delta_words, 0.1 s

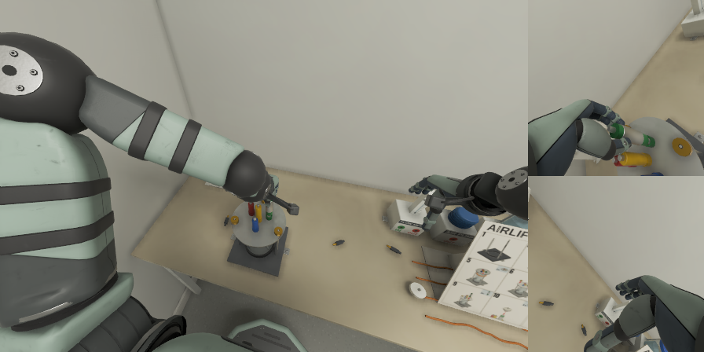R 348 356 238, 0 100 1, 27 -1 96, 81, tips 13 -10 103, 18 89 104, 3 90 105, -11 90 102. L 16 438 316, -1 100 0, -29 0 -96, 16, tips 12 -25 104, 20 -55 105, 5 -54 105, -8 -36 47. Base. Camera 717, 0 73 68, 100 0 0

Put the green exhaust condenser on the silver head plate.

R away 1 tipaway 0 L left 1 down 9 away 1 tipaway 0 close 15t500491498i499505499m500504499r500500500 B500500500
